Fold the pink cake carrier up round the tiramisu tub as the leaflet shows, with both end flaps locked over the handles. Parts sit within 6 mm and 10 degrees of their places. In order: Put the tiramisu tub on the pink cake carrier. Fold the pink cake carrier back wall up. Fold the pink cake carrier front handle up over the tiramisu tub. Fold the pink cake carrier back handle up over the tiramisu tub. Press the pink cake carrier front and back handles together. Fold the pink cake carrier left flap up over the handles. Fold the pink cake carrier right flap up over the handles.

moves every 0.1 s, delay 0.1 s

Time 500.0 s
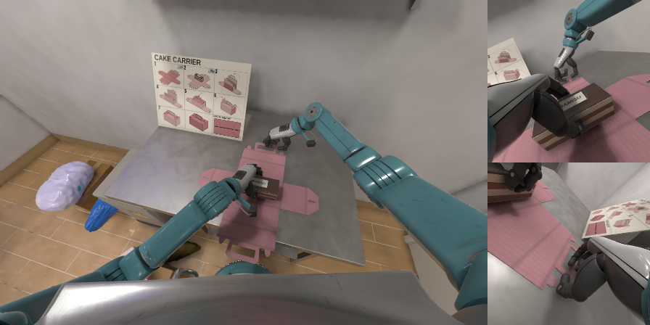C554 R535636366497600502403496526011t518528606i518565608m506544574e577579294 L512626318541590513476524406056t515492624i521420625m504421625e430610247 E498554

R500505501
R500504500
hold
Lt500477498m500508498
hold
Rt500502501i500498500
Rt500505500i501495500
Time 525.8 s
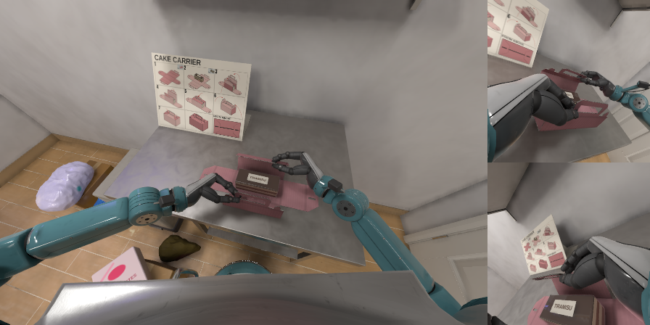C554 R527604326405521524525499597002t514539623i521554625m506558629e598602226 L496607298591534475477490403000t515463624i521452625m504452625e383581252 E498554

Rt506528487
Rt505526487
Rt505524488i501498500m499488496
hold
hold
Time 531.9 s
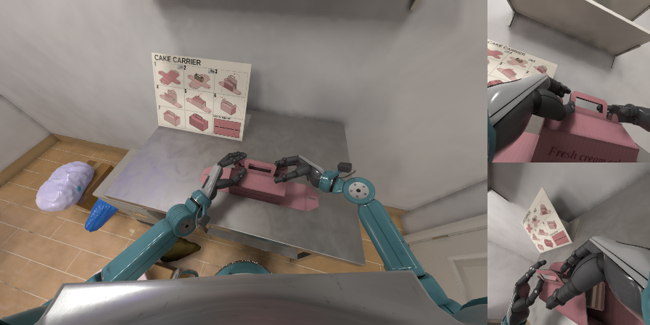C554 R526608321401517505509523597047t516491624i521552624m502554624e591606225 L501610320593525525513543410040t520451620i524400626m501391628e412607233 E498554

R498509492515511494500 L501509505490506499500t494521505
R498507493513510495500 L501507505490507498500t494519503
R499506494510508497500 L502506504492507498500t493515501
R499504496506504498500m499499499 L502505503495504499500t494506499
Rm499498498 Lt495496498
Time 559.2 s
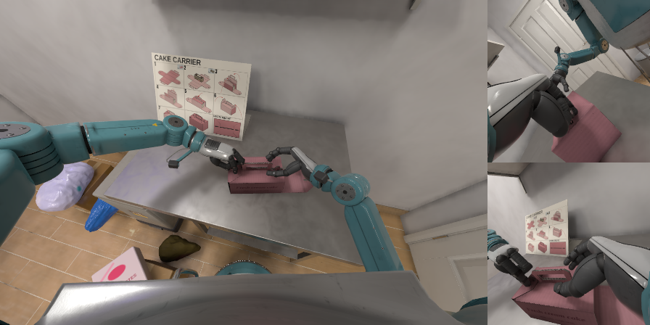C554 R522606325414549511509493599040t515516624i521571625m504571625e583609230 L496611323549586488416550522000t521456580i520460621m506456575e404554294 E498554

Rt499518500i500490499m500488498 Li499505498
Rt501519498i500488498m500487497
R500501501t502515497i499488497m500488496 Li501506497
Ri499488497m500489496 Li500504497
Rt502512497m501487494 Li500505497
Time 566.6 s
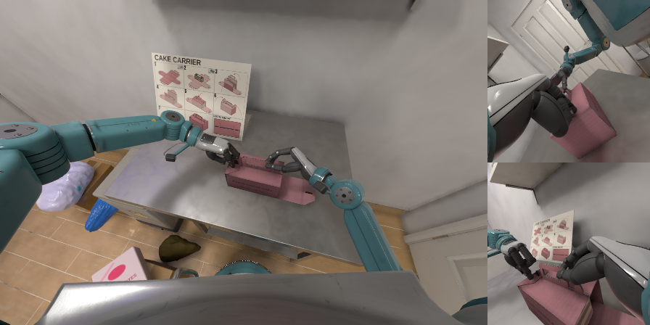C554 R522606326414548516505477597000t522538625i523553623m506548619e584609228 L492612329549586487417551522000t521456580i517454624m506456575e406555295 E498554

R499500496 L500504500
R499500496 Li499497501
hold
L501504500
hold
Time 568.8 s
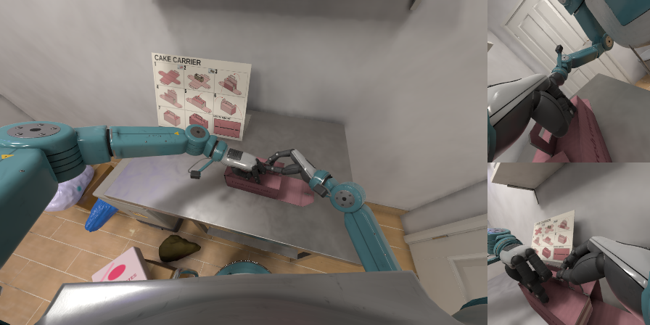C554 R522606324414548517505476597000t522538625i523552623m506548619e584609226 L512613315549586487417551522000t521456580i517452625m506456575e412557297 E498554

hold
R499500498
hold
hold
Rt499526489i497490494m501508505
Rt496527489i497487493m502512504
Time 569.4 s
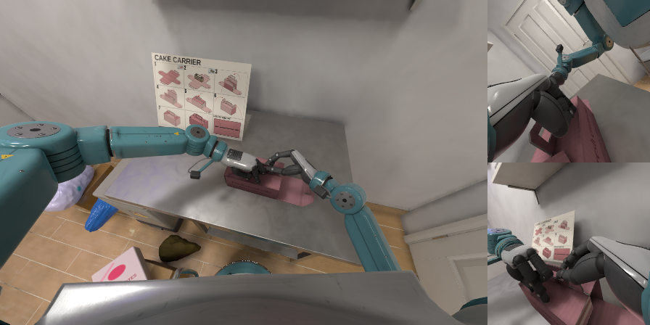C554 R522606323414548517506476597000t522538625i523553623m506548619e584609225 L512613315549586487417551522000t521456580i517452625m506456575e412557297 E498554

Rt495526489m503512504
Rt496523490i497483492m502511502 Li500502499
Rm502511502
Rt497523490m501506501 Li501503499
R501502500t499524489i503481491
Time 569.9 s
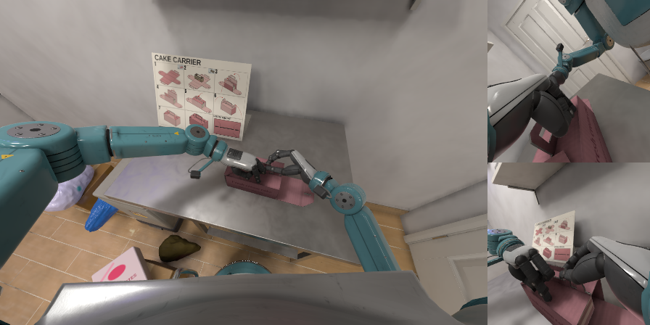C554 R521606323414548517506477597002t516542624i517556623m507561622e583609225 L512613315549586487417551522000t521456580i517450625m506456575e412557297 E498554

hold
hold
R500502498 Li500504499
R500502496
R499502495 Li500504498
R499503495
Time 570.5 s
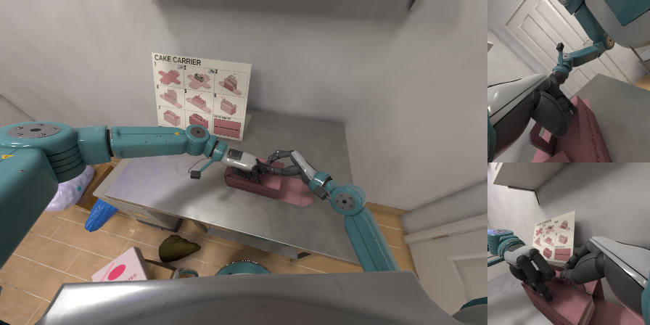C554 R521606322414547517506476597002t516543624i518557624m507563622e583609224 L512613315549586487417551522000t521456580i517453624m506456575e412557297 E498554

Li500502499
Li500503499
hold
Li500501500
R500503498
R499504496
R499504495 L500505503
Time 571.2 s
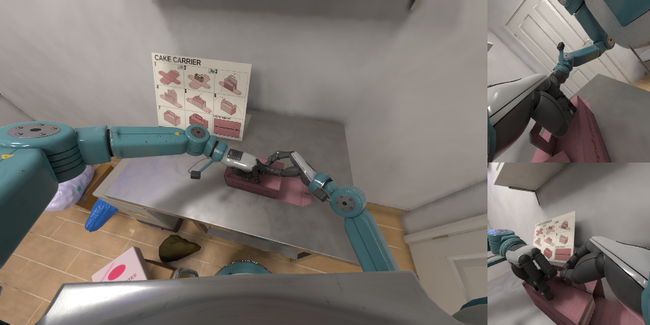C554 R521606321414547517506476597002t516543624i518557624m507563623e583609223 L512613315549586487417551522000t521456580i517453624m506456575e412557297 E498554

R499504496
hold
Li500501500
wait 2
R501503500
R501503502
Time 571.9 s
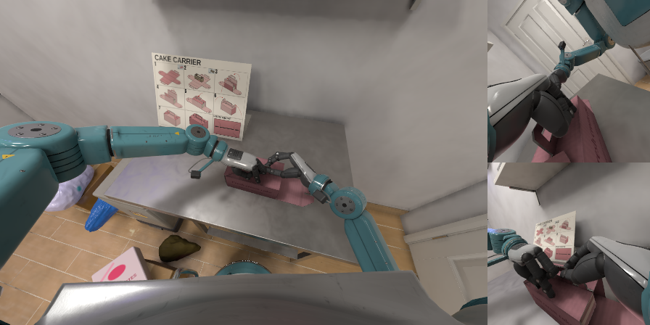C554 R520606321414547517506476597002t515544624i518557624m507563623e583609223 L512613315549586487417551522000t521456580i517452624m506456575e412557297 E498554

R501503503 L500504501
R502502502 L499502500
L497496500
R501501501 L492490502
L478489507i500501500
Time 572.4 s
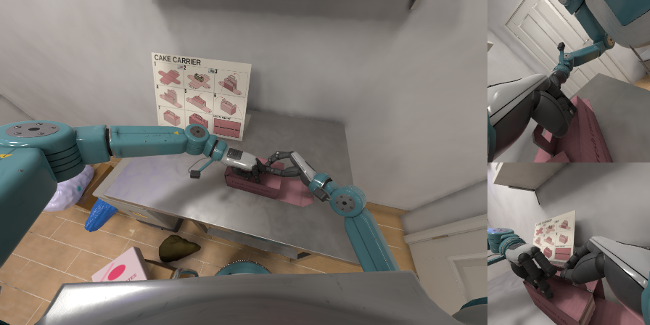C554 R521606322414548516506477597002t515543624i518557624m507563623e583608224 L511612315549586487416550522000t521456580i517453624m506456575e411555297 E498554

R500500500 L464493512i500499500
L459498518
L463501522
L476505521i500498501
L489508518i500498501
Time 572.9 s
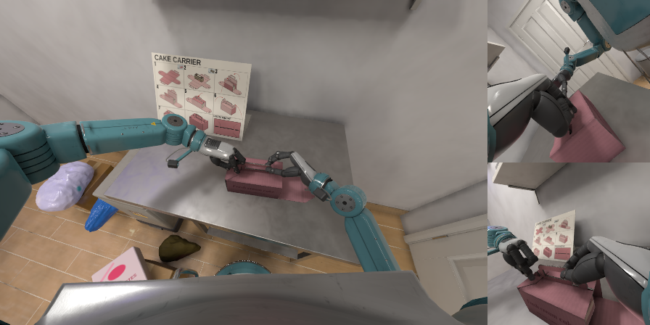C554 R521606322414548516506477597002t515543624i518557624m507563623e583608224 L493609324549586488416550522000t521456580i518455624m506456575e403554293 E498554

L497508512
L500507505i499499500
L500505502i499499500
hold
Li499498501
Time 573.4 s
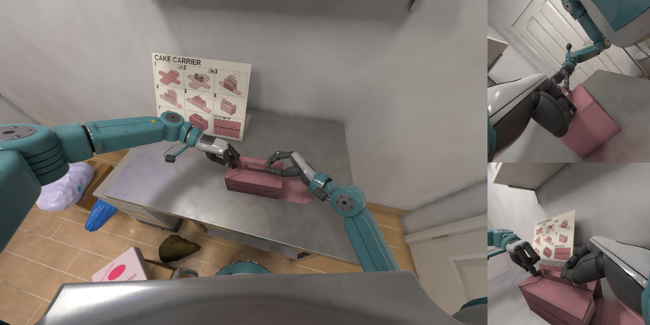C554 R521606322414548517506477597002t515543624i518557624m507563623e583609224 L492612328549586487417551522000t521456580i517453624m506456575e406556294 E498554

L500504501
Rt502502498i500496497m498504502
Rt505483502i498508499m497504503
Rt510472503 Li499500500
Rt509464502i498508499 Li500501500
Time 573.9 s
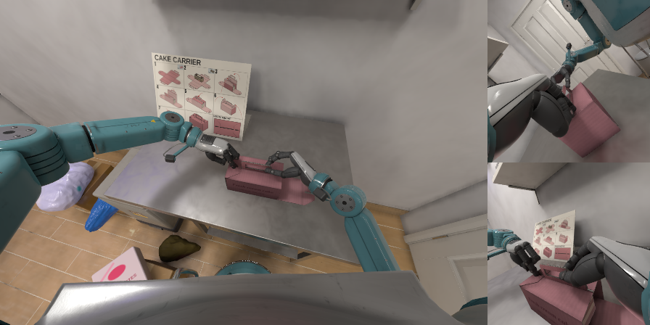C554 R521606322414548516505477597020t520529626i516561622m505567625e583609224 L491612328549586487417551522000t521456580i517451625m506456575e406556294 E498554

Rt501470500i500511500
Rt494477498i503510502
Rt492483497i504507503 Li500501500
Rt494487497i503502502 Li500502499
Ri502500501
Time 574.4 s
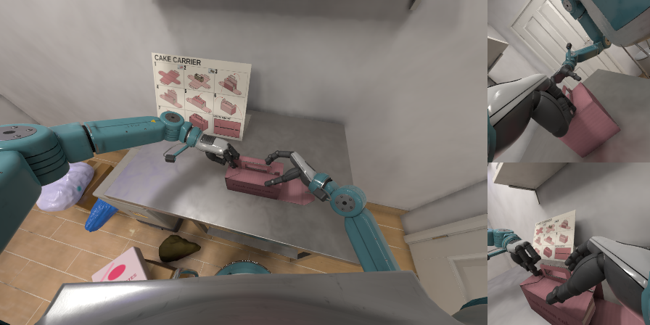C554 R521606322414548516505477597063t517492624i520572624m504567626e583609224 L492612328549586487417551522000t521456580i517451625m506456575e406556294 E498554

hold
Ri501500501
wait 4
R500501501
Li500499500
hold
hold
R504498500
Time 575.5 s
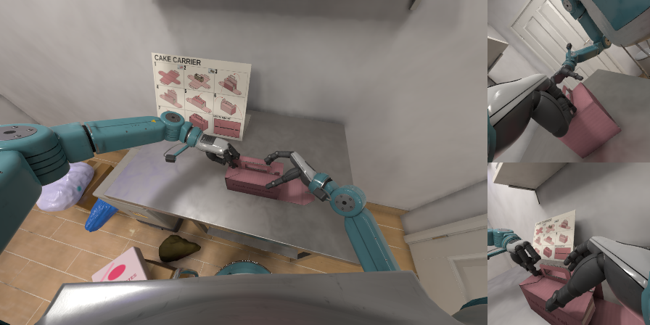C554 R521607322414548516505477597066t515488623i521572625m504567626e583608224 L492612328549586487417551522000t521456580i517453624m506456575e406556294 E498554

R510495499
R518493496501499499500 Li499499500
R525493494504497498500e526489495 Li499498500
R531497492508494496500
R535502491513491493500
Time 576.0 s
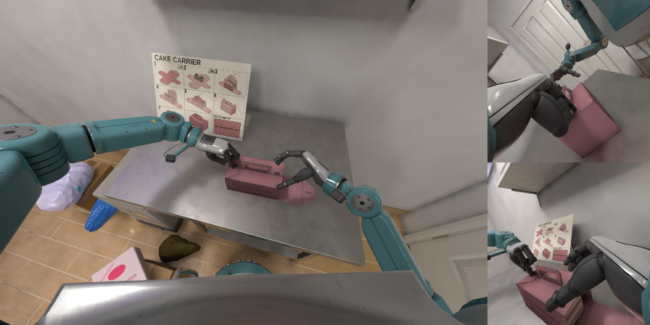C554 R532604319415550515500470595066t515488623i521572625m504567626e596603222 L492612328549586487417551522000t521456580i517452624m506456575e406556294 E498554

R537507490516489491500e536476492 Li499498500
R538510489518487490500e516487490
R538511488520486489500
R537511488521486489500 Li499497500
R534512489520485489500
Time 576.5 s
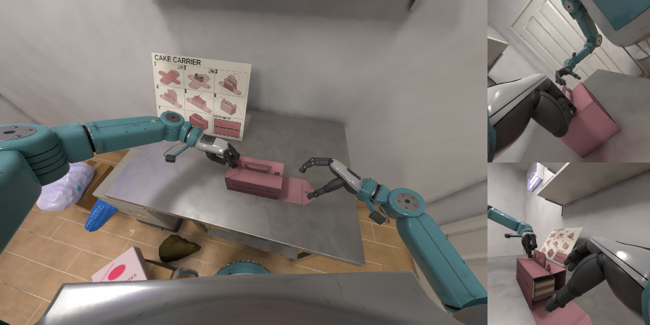C554 R553609313422561516471443577066t515488623i521571625m504567626e604597218 L492612328549586487417551522000t521456580i517452624m506456575e406556294 E498554

R531512490518484488500
R525514493515484486500
R518516495512483484500
R512517497510483482500 Li499497500
R508517499509483481500
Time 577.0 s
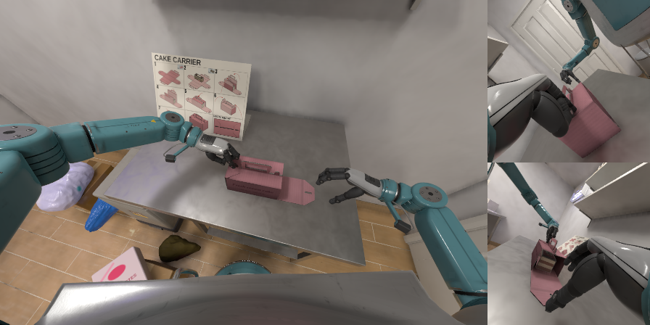C554 R566617309436576513436439546066t515488623i521571625m504567626e609594224 L492612328549586487417551522000t521456580i517452624m506456575e406556294 E498554

R507517500508484482500 Li499496500
R506515500507486484500
R505511499506489488500 Li499496500
R503507499504493492500 Li499495501
R501504500502496496500 Li499495501
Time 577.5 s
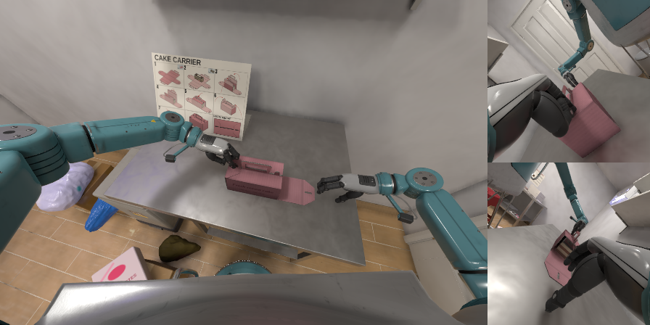C554 R569625308455589511414454521066t515488623i521571625m504567626e614591231 L492612328549586487417551522000t521456580i517451625m506456575e406556294 E498554

hold
Li499495501
Li499495501
Rt501514502i497491501m500485487 Li499494501
Rt503541493i496477499m501475457 Li499494501
Rt505552469i497479499m502480455 Li499494501
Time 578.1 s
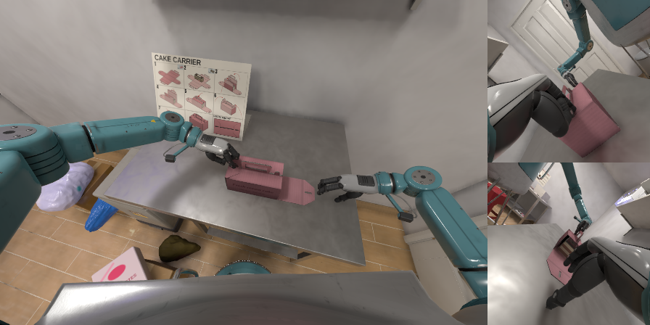C554 R569625308456589511413455520036t517505625i518563627m505549608e614591232 L491612328549586487417551522000t521456580i517451625m506456575e406556294 E498554

Rt504539458i499488499m501495468 Li499494501
Rm501500491 Li499493501
Rt501502485i500497499m500500495
Rt500501495m500500497
Rt500500496 Li499493501
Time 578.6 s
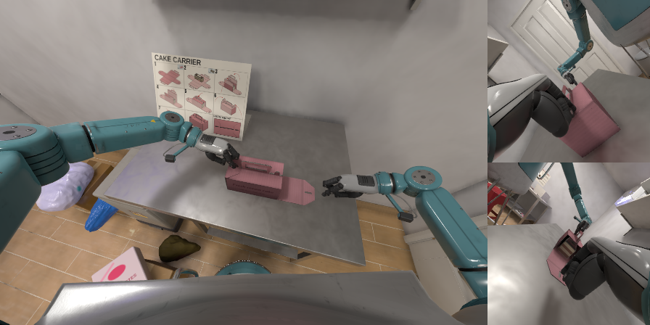C554 R569625308456589511413455520000t520544583i517547624m506544574e614591232 L491612328549586487417551522000t521456580i517450625m506456575e406556294 E498554

hold
R500502500
R498511501
R497521501
R495520501499501499500
R495513502
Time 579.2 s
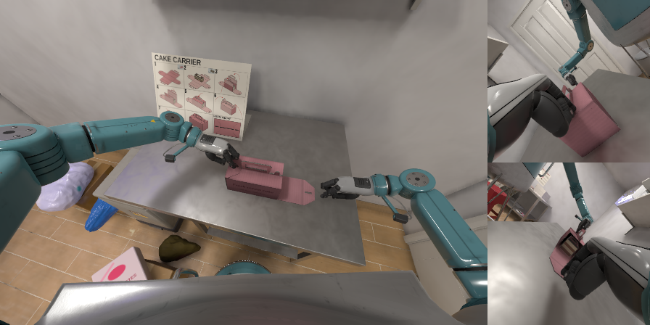C554 R568631308456589510413455520000t521544581i517547624m506544574e611593232 L491612328549586487417551522000t521456580i517450625m506456575e406556294 E498554

R495508502500500499500
R496505501
R496504501
R496504501
R497503500501500504500
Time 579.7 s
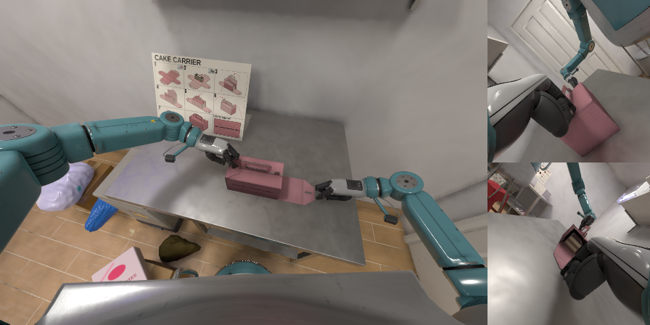C554 R566633309457590511413456520000t521544580i518545624m506544574e610594233 L491612328549586487416551522000t521456580i517450625m506456575e406556295 E498554

R499501500502500509500
R500499500502500511500
R500497500502500512500i499504501
R499494500503500512500
R498492500503500512500
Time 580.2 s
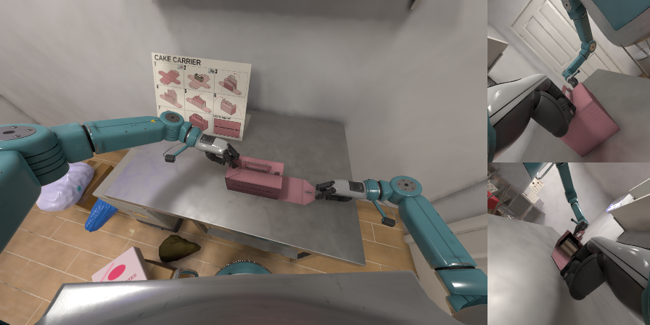C554 R565631309441579514423439518000t521543580i518544623m506544574e606597233 L491612328549586487417551522000t521456580i517450625m506456575e406556294 E498554

R496490501503500511500i499505502
R493489502502500511500
R494493502501500507500
R496498501i498510503 Li498493501
Ri498510503
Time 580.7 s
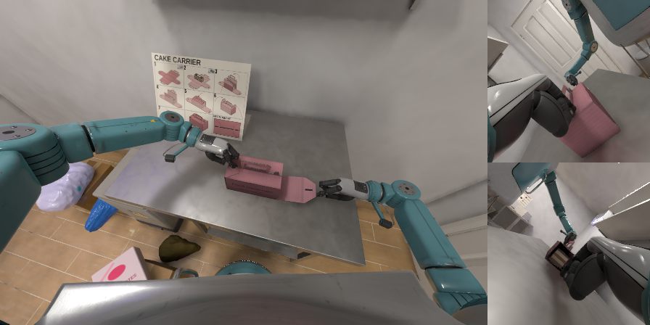C554 R563627310430570517432428516000t521544580i518546624m506544574e604599233 L491612328549586488416551522000t521456580i517450625m506456575e406556294 E498554

Ri499508502
R499498500500500501500i499508502
R491487502501500504500
R482476504502500507500e497502498
R477474505502500507500
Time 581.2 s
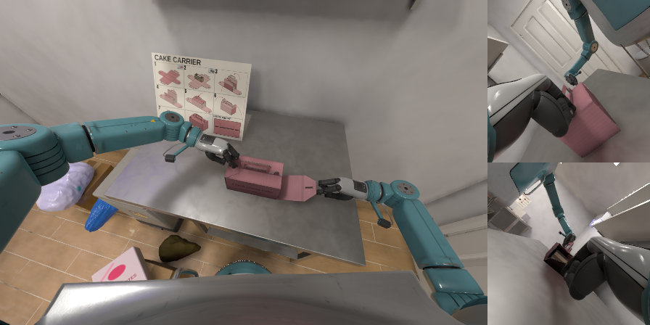C554 R560623310428567517435426515000t521544580i517550625m506544574e603600233 L491612328549586488416551522000t521456580i517450625m506456575e406556294 E498554

R475477505501500505500
R471478507500501501500i499504501
R467480508499500498500
R464484509499500496500
R463488509499500494500i500502500
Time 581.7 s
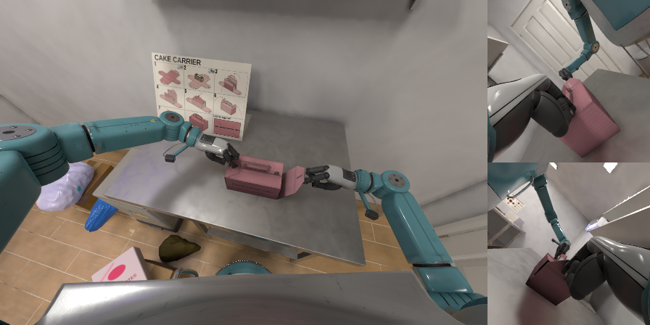C554 R545611314426565517437424515000t521544580i517551625m506544574e600602236 L491612328549586488416550522000t521456580i517450625m506456575e406556294 E498554

R468493508499500493500i500501500
R476498506499501494500
R487500504499501497500
hold
hold
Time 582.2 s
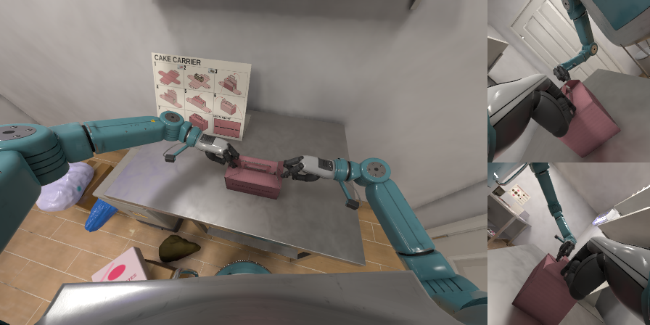C554 R532609317433572517430431517000t521544580i518546624m506544574e599602241 L491612328549586488416550522000t521456580i517450625m506456575e406556294 E498554

R499501500
R499501500500500499500
R495502501499500496500
R492502502498500493500i498507502
R491503502498500491500
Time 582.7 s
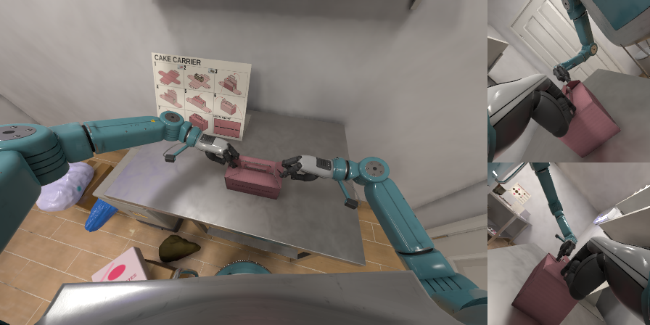C554 R531609317435575516427434518000t521544580i517546624m506544574e600601242 L491612328549586488416550522000t521456580i517450625m506456575e406556294 E498554

R493504502498500491500i498507502
R495505502498500492500i499505501
R496506502498500493500
R497506501498500494500i499502500
R498505501499500494500
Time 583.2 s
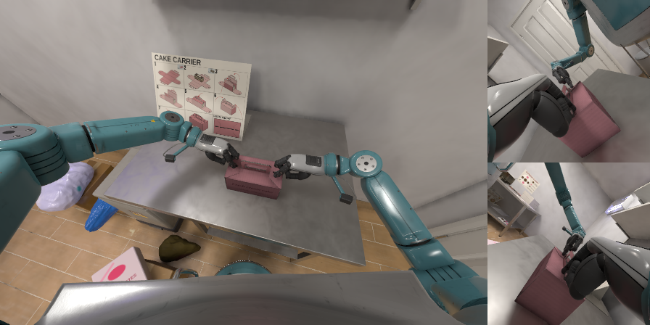C554 R528612318447584513418446520000t521544580i517550625m506544574e601599247 L491612328549586488416551522000t521456580i517450625m506456575e406556294 E498554

R499504500499500496500
hold
hold
R500499500i499503500 L500500499
R502495498 L499496499
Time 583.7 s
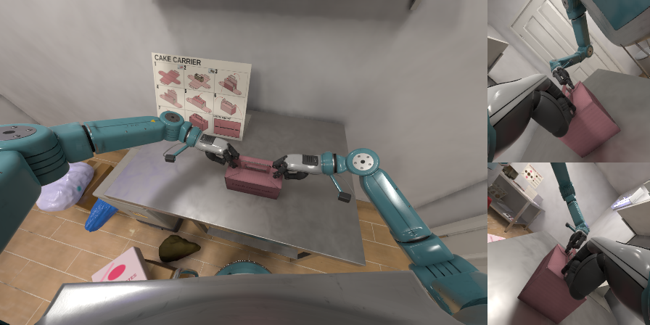C554 R528612318451587512416450521000t521544580i517550625m506544574e602599248 L491612328549586488416551522000t521456580i517450625m506456575e405556294 E498554

R506488496 L494488498i499494501
R511481493i500501500 L487480497i500498500
R517475488 L479475497i500503499e481480492
R524472484 L472473497
R528472482i500502501 L468471497i500501500
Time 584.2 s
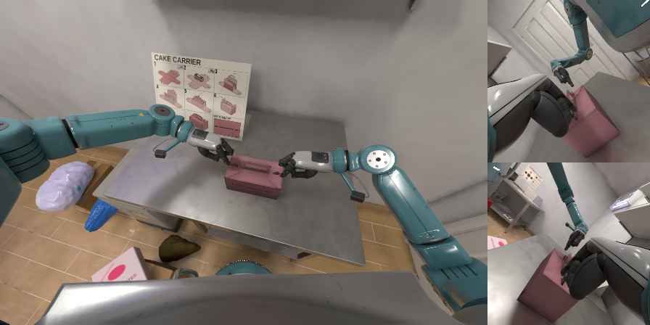C554 R534603314451587512416450521000t521544580i517547624m506544574e609594244 L484603327549587488416550522000t521456580i517452624m506456575e397548291 E498554

R528474483i500502501 L467473497
R522480487 L474480498
R514487491 L483487499
R507494496 L492494500
R502498499 L498498500
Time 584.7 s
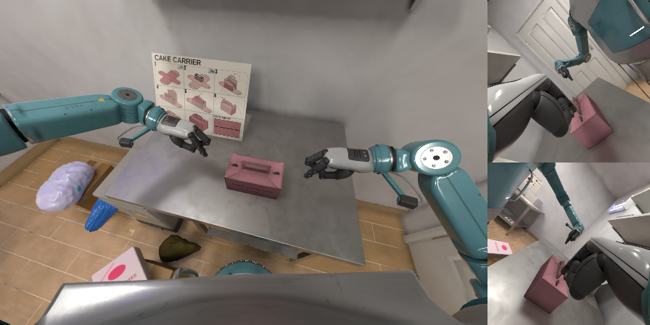C554 R545592307451587512416450521000t521544580i518548625m506544574e616588238 L471592326549586488416550522000t521456580i517452625m506456575e389542285 E498554

hold
hold
hold
hold
hold
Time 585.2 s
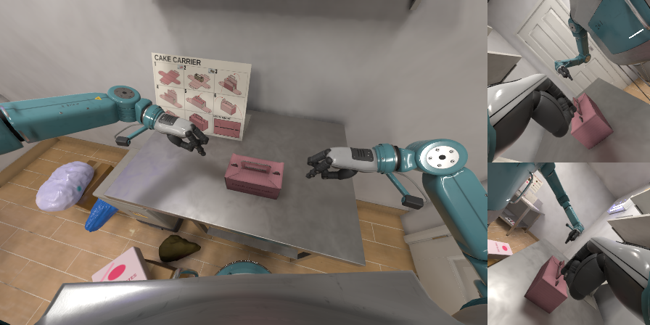C554 R545592306451587512416450521000t521544580i518548625m506544574e616588239 L471592326549586487416550522000t521456580i517452625m506456575e389542285 E498554

hold
hold
hold
hold
hold
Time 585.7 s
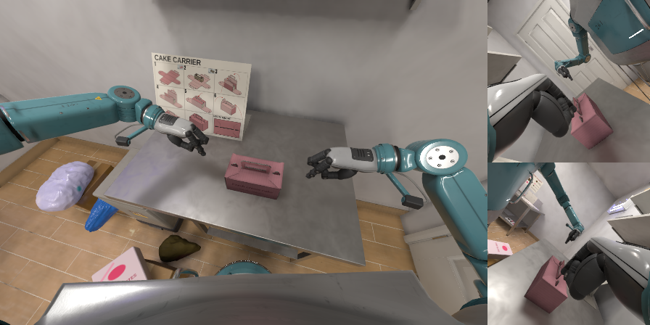C554 R545592306451587512416450521000t521544580i518548625m506544574e616588239 L471592326549586487416550522000t521456580i517452625m506456575e389542285 E498554

done
